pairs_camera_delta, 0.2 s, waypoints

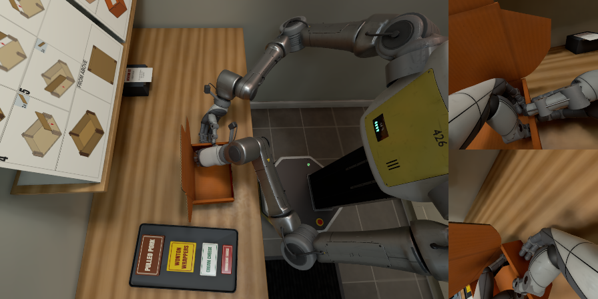R -60 -29 796, -2 99 -12, -55 9 83, 47, tips 13 19 134, 25 82 135, 7 83 135, -11 83 132. L -62 12 822, -5 -3 100, 96 -26 4, 30, tips 15 -28 134, 25 -73 135, 6 -74 135, -11 -74 131. Base. Camera 814, 3 -34 -94

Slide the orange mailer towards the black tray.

R: position x=+0 y=+4 z=-2 rotation rx=-0.2 ry=+0.0 rz=-0.2 grip=-1 thumb thumb_x=+0 thumb_y=+0 thumb_z=+0 index index_x=+0 index_y=-1 index_z=+0 middle middle_x=+0 middle_y=-1 middle_z=+1 ring ring_x=+0 ring_y=+0 ring_z=+0 | L: position x=+0 y=-2 z=+1 rotation rx=+0.3 ry=+0.2 rz=+0.4 grip=-1 thumb thumb_x=+0 thumb_y=-1 thumb_z=+0 index index_x=+1 index_y=+0 index_z=+1 middle middle_x=+0 middle_y=+1 middle_z=+0 | base forward=+8 left=+15 turn_left=+0.0
